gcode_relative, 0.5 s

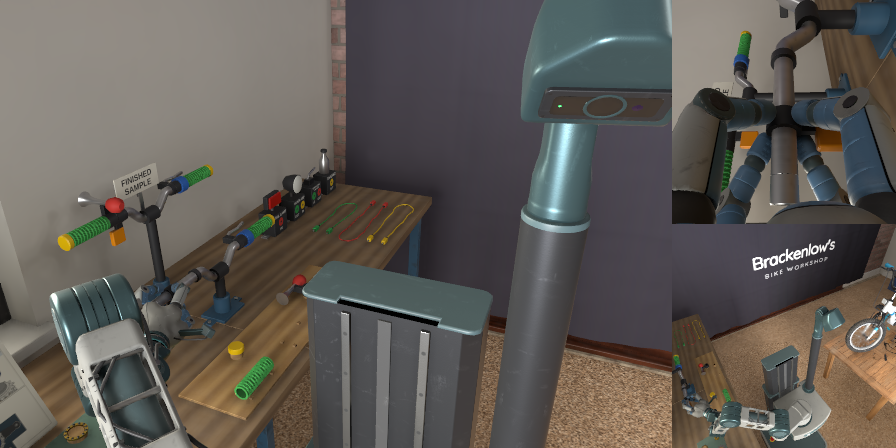R -367 -567 950, -86 -51 0, 36 -62 -70, 28, tips 0 -23 157, 23 0 156, 0 24 158, -24 0 159. Base. Camera 381 168 1570, -83 -38 -42, -41 91 -2

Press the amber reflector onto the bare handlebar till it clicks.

G91 G1 X-13.7 Y0.3 Z0.0 A0.0 B-0.1 C-2.3 S12.9
M100 (index) 1.0 0.0 0.1
M100 (middle) 0.0 -0.1 -1.5
M100 (ring) 0.8 0.0 -1.2
